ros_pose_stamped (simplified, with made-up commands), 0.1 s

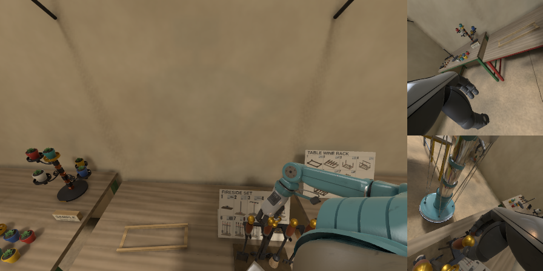R 193 -497 1082, -6 -18 -98, 31 93 -19, 35, tips 15 22 124, 21 72 126, 4 72 125. L 95 420 983, 0 0 -100, -100 0 0, 49, tips 15 -15 124, 21 -79 126, 4 -79 125. Base. Head -41 33. Camera 79 -58 1705, 64 -55 -54, -65 -76 0
right_pose: {position: {x: 0.1929, y: -0.4968, z: 1.0823}, orientation: {x: -0.157, y: -0.983, z: 0.095, w: 0.014}}
right_gripper: {position: 0.0353}
right_thumb: {thumb_x: 0.0148, thumb_y: 0.0218, thumb_z: 0.1243}
right_index: {index_x: 0.0213, index_y: 0.0720, index_z: 0.1257}
right_middle: {middle_x: 0.0044, middle_y: 0.0722, middle_z: 0.1254}
left_pose: {position: {x: 0.0948, y: 0.4195, z: 0.9830}, orientation: {x: 0.708, y: -0.706, z: 0.002, w: 0.001}}
left_gripper: {position: 0.0495}
left_thumb: {thumb_x: 0.0152, thumb_y: -0.0147, thumb_z: 0.1242}
left_index: {index_x: 0.0210, index_y: -0.0791, index_z: 0.1256}
left_middle: {middle_x: 0.0042, middle_y: -0.0792, middle_z: 0.1254}
base: {forward: 0.0000, left: 0.0000, turn_left: 0.000}
head: {pan: -0.707, tilt: 0.568}

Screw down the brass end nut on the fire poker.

right_pose: {position: {x: 0.1918, y: -0.4986, z: 1.0823}, orientation: {x: 0.094, y: -0.991, z: 0.095, w: -0.010}}
right_gripper: {position: 0.0351}
right_thumb: {thumb_x: 0.0151, thumb_y: 0.0222, thumb_z: 0.1243}
right_index: {index_x: 0.0212, index_y: 0.0727, index_z: 0.1256}
left_pose: {position: {x: 0.0949, y: 0.4196, z: 0.9829}, orientation: {x: 0.708, y: -0.706, z: 0.002, w: 0.001}}
left_thumb: {thumb_x: 0.0153, thumb_y: -0.0142, thumb_z: 0.1242}
left_index: {index_x: 0.0210, index_y: -0.0792, index_z: 0.1255}
left_middle: {middle_x: 0.0042, middle_y: -0.0793, middle_z: 0.1253}
base: {forward: -0.0002, left: 0.0000, turn_left: 0.000}
head: {pan: -0.706, tilt: 0.568}
